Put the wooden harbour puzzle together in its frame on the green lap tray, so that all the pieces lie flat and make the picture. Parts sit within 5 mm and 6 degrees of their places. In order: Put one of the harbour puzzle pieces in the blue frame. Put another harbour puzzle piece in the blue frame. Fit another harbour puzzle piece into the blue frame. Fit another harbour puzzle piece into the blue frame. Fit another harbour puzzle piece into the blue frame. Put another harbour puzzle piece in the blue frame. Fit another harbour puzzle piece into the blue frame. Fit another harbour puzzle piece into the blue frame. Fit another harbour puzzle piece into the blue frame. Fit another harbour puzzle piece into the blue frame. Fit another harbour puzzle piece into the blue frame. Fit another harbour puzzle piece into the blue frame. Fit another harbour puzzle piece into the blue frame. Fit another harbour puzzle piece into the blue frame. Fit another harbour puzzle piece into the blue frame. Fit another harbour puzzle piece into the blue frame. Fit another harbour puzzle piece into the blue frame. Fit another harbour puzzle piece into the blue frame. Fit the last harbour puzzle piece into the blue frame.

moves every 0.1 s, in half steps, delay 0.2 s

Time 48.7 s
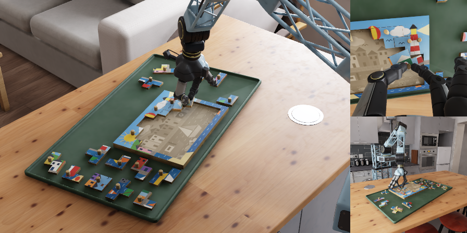C535 R506768659493599514563493577008t500484676i530616664m500516678r470615665e541621569

R493516496500512500500
R499516497
R501512498
R500504500
hold
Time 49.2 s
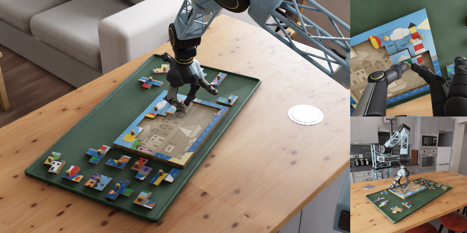C535 R503771655497599515578493563008t500484676i530616664m500516678r470615665e535626563

hold
hold
hold
R501502498502504501500
R501504498502506501500
R499508497
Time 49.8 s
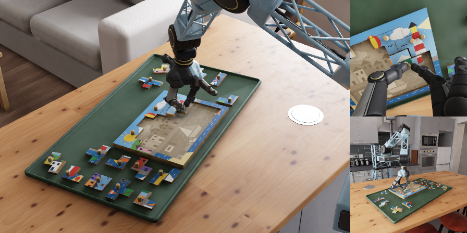C535 R503771656497599515577493563008t500484676i530616664m500516678r470615665e535626563

R500510500
R499510502
R496506502
R497506501
R500508500
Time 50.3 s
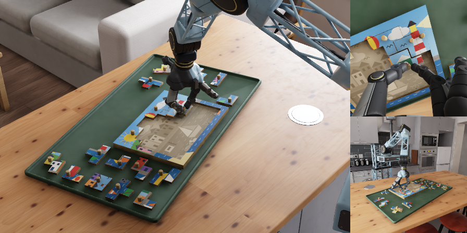C535 R503773655497599516579493561008t500484676i530616664m500516678r470615665e534627563

hold
hold
hold
hold
hold
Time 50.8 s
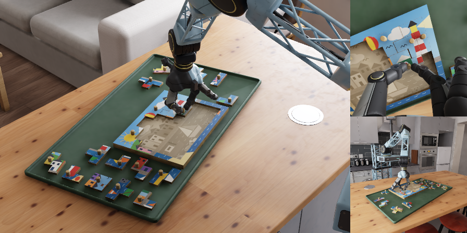C535 R502774656497599516579493561008t500484676i530616664m500516678r470615665e534628564

Rt500501499m500498499r500502498
R500498500t500501500m500499500r500501500
Rt500499500m500501500
Rt500499500
Rt500498500m500501500r500501500
Rm500502500
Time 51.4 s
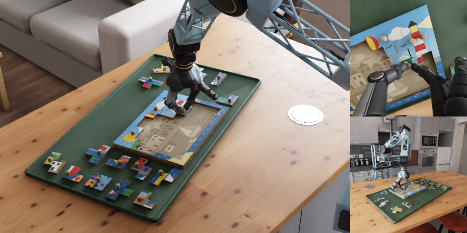C535 R502774656497599516579493561010t500484676i530616664m500516679r470614666e534628564

Rt500495500i500501500m500505500r500501500
R500494500t500492500i500504496m500508500r500504497
R500484500t500490500i500506495m500508500r500507494
R503476502500502500500i500506494r500508493
R506478509500506500500i500505496
